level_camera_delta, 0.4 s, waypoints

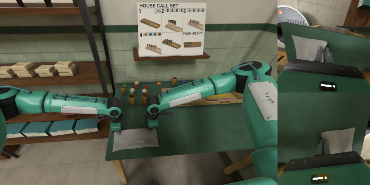R 70 579 352, -1 100 0, 8 0 -100, 2. L -116 579 333, 0 100 -1, -8 1 100, 12. Base. Head -8 40. Camera 1415, 0 65 76, 100 0 0

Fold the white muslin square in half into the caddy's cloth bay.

R500500500500500500498 L500500500500500500488 B500500500
